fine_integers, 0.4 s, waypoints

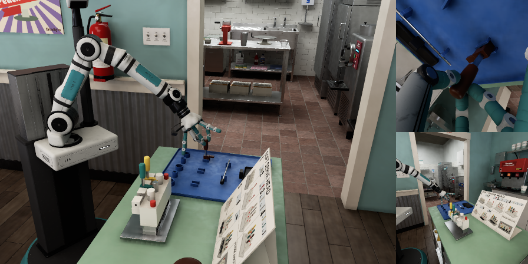R 526 444 105, 59 26 -76, -39 92 1, 18, tips 0 -17 146, 111 -36 131, 9 13 146, -10 14 147, -109 -35 132. Camera 1489 -605 756, -64 66 -39, 72 70 1
52611,44436,10465,-4901,24006,1871,1788,0,-1719,14595,11112,-3582,13075,939,1315,14584,-1022,1416,14654,-10943,-3549,13240

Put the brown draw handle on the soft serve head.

52602,43545,12680,-4901,24005,1872,204,0,-1067,14261,10135,-3259,13879,697,880,14266,-674,880,14315,-9953,-3216,14068
